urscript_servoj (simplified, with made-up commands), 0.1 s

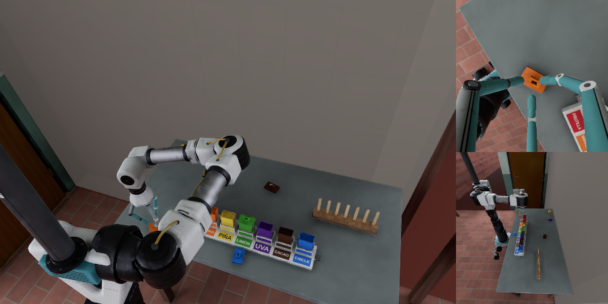R joints 92 19 -103 112 -95 78 -21, 350 47 53, 0 0 -100, 42 -91 0, 31, tips 0 -22 199, 19 11 199, -19 11 199. Torso joints 379. Base. Camera -283 -494 1131, 68 21 -70, 21 -97 -8
servoj([1.6018, 0.3270, -1.8024, 1.9511, -1.6534, 1.3530, -0.3729])
rq_move(209)
set_thumb([0.000, -0.022, 0.199])
set_index([0.019, 0.011, 0.199])
set_middle([-0.019, 0.011, 0.199])
set_torso([0.379])
set_base([0.000, 0.000, 0.0000])

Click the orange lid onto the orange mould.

servoj([1.6017, 0.3284, -1.8028, 1.9505, -1.6519, 1.3535, -0.3798])
